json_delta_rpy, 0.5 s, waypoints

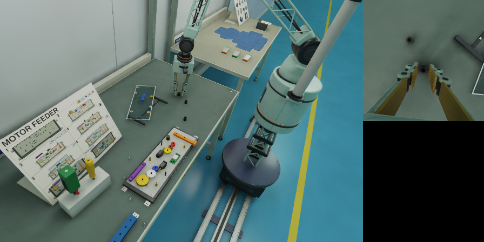R 626 285 830, 0 0 -100, 86 50 0, 31. Base. Camera 113 1393 1705, 28 -68 -68, -86 -49 13

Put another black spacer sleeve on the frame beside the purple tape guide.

{"arm": {"position": {"x": 0.1, "y": 0.0, "z": -1.0}, "grip": 0.08}, "base": {"forward": 0.1, "left": 0.1, "turn_left": 0.0}}
